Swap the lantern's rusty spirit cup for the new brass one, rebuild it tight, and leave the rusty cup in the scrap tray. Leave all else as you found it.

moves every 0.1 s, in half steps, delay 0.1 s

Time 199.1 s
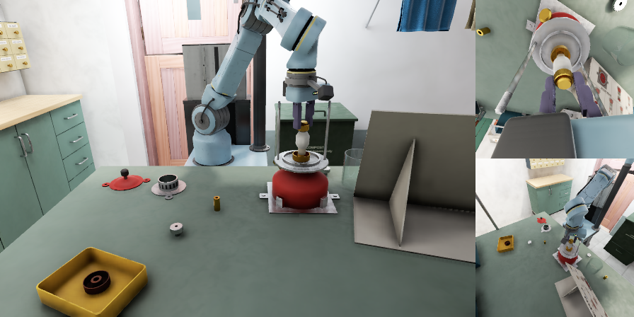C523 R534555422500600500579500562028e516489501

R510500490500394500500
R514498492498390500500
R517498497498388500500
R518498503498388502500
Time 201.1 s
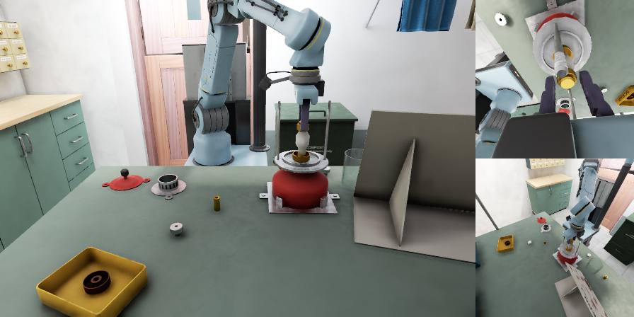C523 R537555428500600500500500400035e492483495

R487500494500398500500e489500494
R490500490500398502500
R492498488500400502500
R494500487500408500500
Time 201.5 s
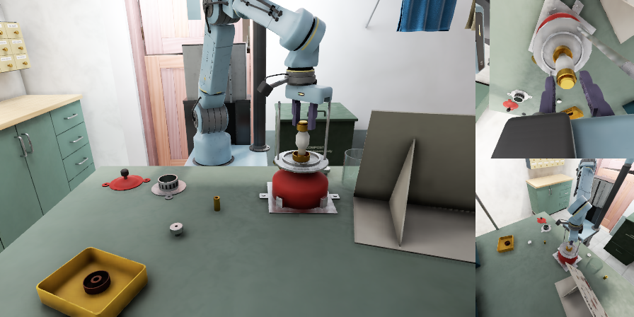C523 R534555427500600500570500428035e489483493

R498500489500428500482
R503500496500488500500
R506500503500548500500
R507500507500582498500
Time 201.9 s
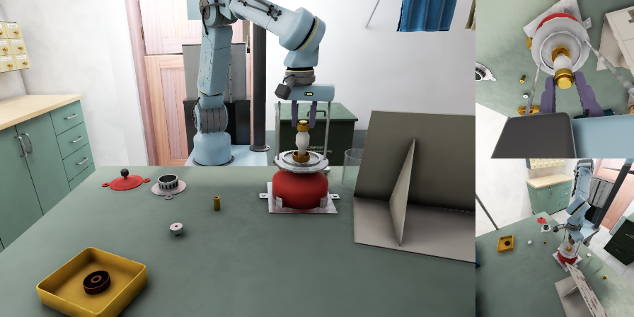C523 R534555425500600500594500465027e488484491

R509500508500598498500
R509500506500604500500
R511500504500600500500
R512500502500602498500
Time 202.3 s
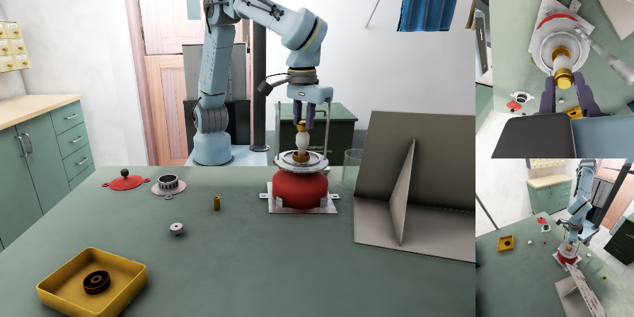C523 R535555427500600500550500413027e491484493

R512500500500602498500
R513500498500602498500
R511500496500602500500
R509500496500600500500
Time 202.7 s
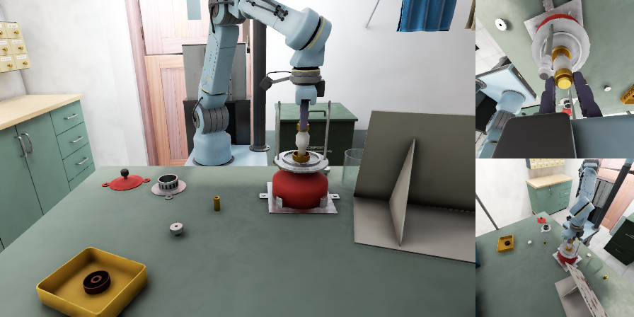C523 R538555427500600500475500403027e494484494

R509500494500604498500e526504505
R508500491500604498500
R506500491500606498500
R504500489502608498500
